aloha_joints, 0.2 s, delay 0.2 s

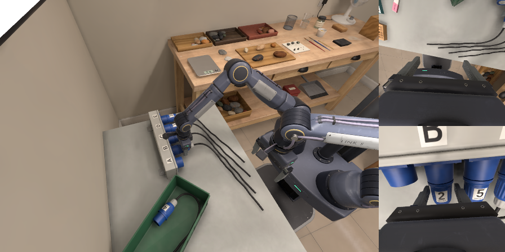R joints 25 49 8 77 -32 51 6, 537 -384 44, 0 0 -100, -12 -99 0, 62. L joints -48 30 -4 89 -13 76 49, 375 -43 315, 0 0 -100, 0 -100 0, 110. Torso joints 447. Camera 765 100 906, -30 -55 -78, -89 45 2
[-0.836, 0.519, -0.074, 1.546, -0.220, 1.331, 0.847, 1.00, 0.440, 0.862, 0.131, 1.342, -0.560, 0.892, 0.110, 0.56, 0.447]

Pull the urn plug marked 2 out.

[-0.836, 0.519, -0.074, 1.546, -0.220, 1.331, 0.848, 1.00, 0.440, 0.861, 0.131, 1.343, -0.560, 0.891, 0.110, 0.29, 0.447]
